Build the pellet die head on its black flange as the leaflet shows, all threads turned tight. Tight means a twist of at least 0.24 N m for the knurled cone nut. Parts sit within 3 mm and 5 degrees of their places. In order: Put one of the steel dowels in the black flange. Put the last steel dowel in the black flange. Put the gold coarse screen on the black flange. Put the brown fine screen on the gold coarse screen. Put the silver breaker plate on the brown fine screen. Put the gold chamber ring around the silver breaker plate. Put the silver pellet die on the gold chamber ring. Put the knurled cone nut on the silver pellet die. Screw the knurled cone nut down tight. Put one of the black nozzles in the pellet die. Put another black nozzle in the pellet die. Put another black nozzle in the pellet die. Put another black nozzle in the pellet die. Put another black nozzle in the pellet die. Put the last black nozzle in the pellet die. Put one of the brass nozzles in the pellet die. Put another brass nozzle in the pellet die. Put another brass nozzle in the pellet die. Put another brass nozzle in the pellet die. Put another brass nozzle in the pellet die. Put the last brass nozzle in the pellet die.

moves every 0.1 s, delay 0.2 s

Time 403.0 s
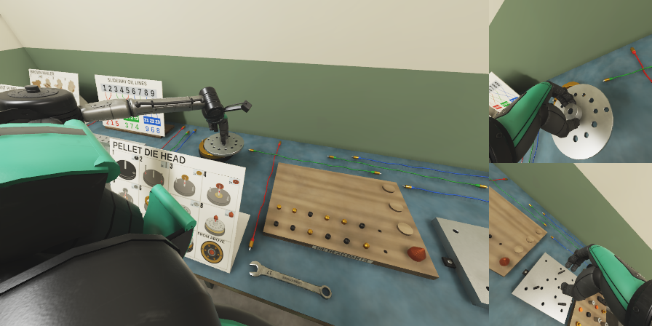C541 R658563287500600500523500597031t515523624i524570625m506570625r490540566l479539560e616549197 L480599404501600500508500400026t515474624i524432626m505432625r490457556l478458551e415536325 E543540

L495494530502501500500
L488496528
L481498524501501500500
L477498520
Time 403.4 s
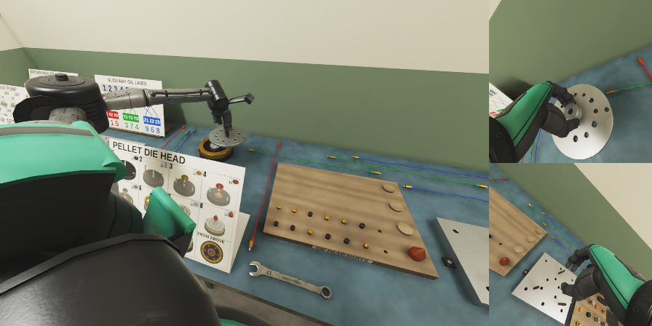C541 R658563287500600500523500597031t515523624i524570625m506570625r490540566l479539560e615549197 L482598417502600501507501400026t515474624i524432626m505432625r490457556l478458551e423534330 E543540

L476499514
L478499510
L481499507501500499500
L484499505
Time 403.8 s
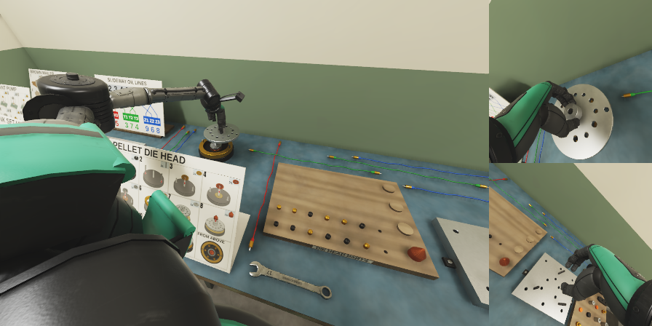C541 R658563287500600500523500597031t515523624i524570625m506570625r490540566l479539560e616549197 L474600425502600501506501400026t515474624i524432626m505432625r490457556l478458551e425534332 E543540

L487499503
L490499501
L493499499
L496498498
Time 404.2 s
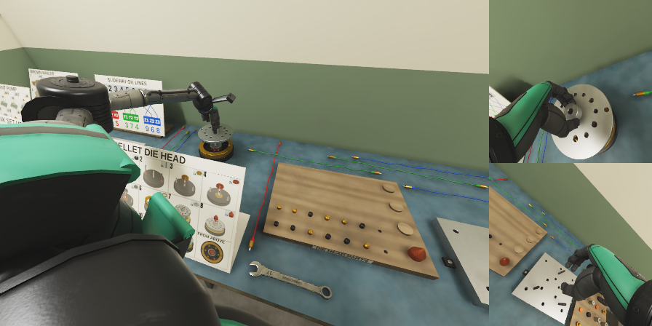C541 R658563287500600500523500597031t515523624i524570625m506570625r490540566l479539560e616549197 L466603429503600502506501400026t515474624i524432626m505432625r490457556l478458551e424535331 E543540

L499496498
L500495498
hold
hold
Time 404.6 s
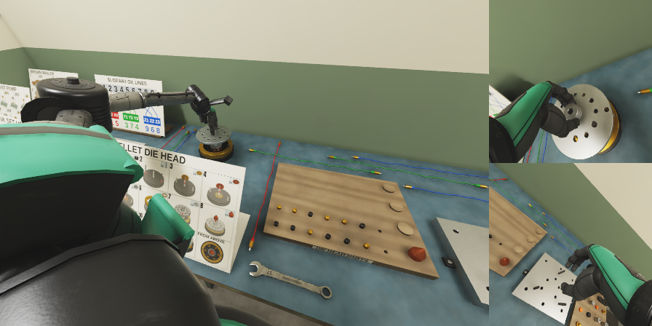C541 R658563287500600500523500597031t515523624i524570625m506570625r490540566l479539560e616549197 L464605429503600502506501400026t515474624i524432626m505432625r490457556l478458551e424535331 E543540

hold
hold
hold
L500492498
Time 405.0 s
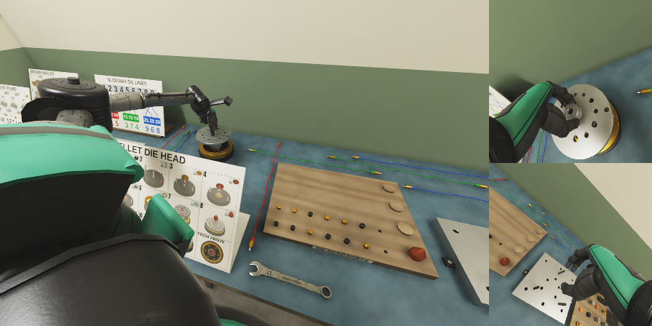C541 R658563287500600500523500597031t515523624i524570625m506570625r490540566l479539560e616549197 L464606429503600502506501400026t515474624i524432626m505432625r490457556l478458551e424535331 E543540

hold
hold
L501495498501501499500
L502499498501502499500
L502503497500502499500e501498501
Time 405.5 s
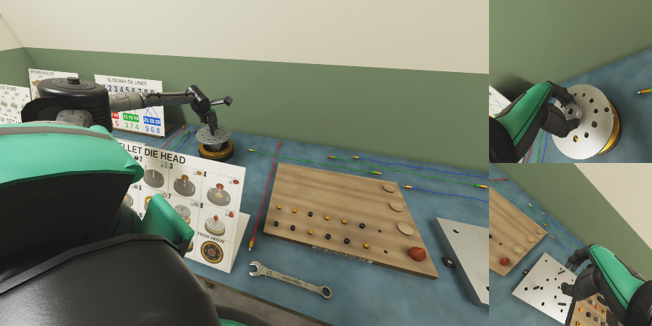C541 R658563287500600500523500597031t515523624i524570625m506570625r490540566l479539560e616549197 L464605429503600502506501400026t515474624i524432626m505432625r490457556l478458551e424535331 E543540

L502504498e502497501
L501500498
hold
hold
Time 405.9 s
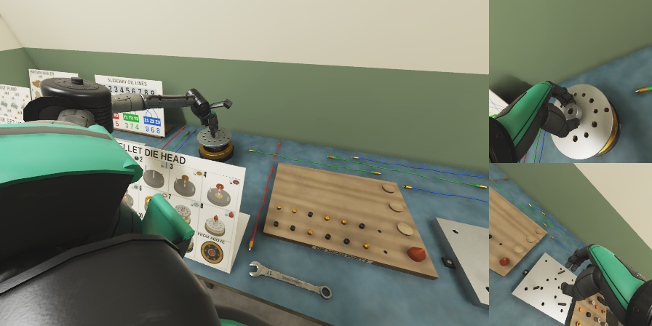C541 R658563287500600500523500597031t515523624i524570625m506570625r490540566l479539560e616549197 L465608430505600502504502400026t515474624i524432626m505432625r490457556l478458551e425535332 E543540

hold
hold
hold
L501495498
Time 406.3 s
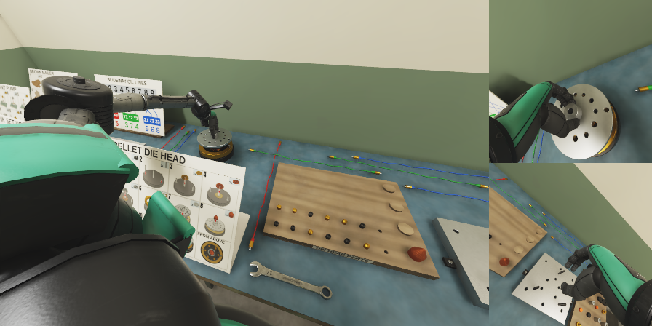C541 R658563287500600500523500597031t515523624i524570625m506570625r490540566l479539560e616549196 L465609429505600502504502400026t515474624i524432626m505432625r490457556l478458551e425535331 E543540

L500498498
L500502498
L500504498
L500504497
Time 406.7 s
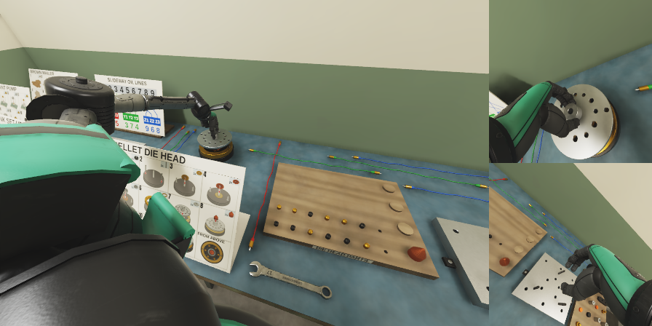C541 R658563287500600500523500597031t515523624i524570625m506570625r490540566l479539560e616549197 L465611430505600502504502400026t515474624i524432626m505432625r490457556l478458551e426535332 E543540

L500502497
L501501498
L500500498
hold
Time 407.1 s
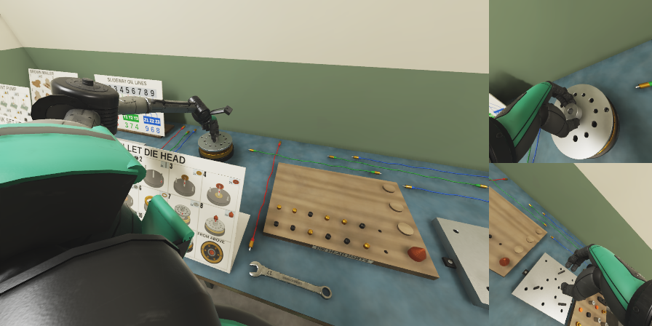C541 R658563287500600500523500597031t515523624i524570625m506570625r490540566l479539560e616549196 L465615429505600502504502400026t515474624i524432626m505432625r490457556l478458551e427536332 E543540

L500494497
hold
hold
L501495498
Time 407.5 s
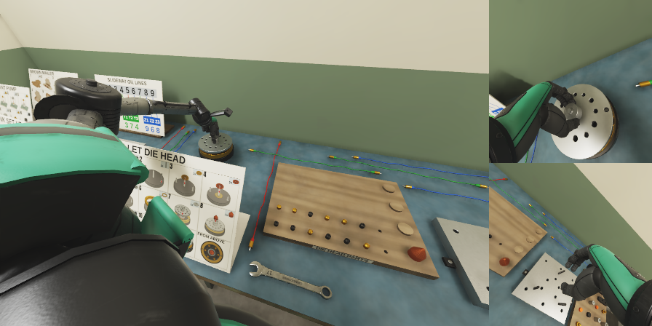C541 R658563287500600500523500597031t515523624i524570625m506570625r490540566l479539560e616549197 L465616430505600502504502400026t515474624i524432626m505432625r490457556l478458551e427536333 E543540

L501498498
L501499497
L500499497
L500499498
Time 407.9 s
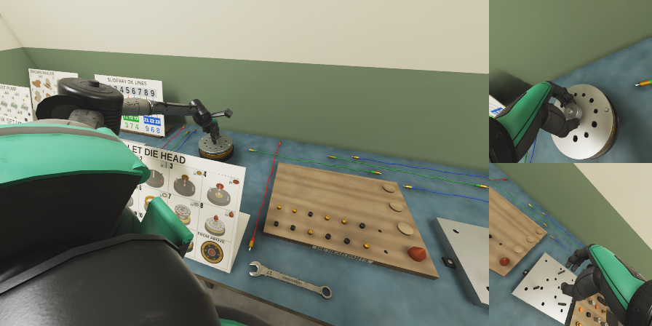C541 R658563287500600500523500597031t515523624i524570625m506570625r490540566l479539560e616549197 L465618430504600502504502400026t515474624i524432626m505432625r490457556l478458551e428537333 E543540

L500498497
hold
hold
L501502498t503468488i497519494m500517492
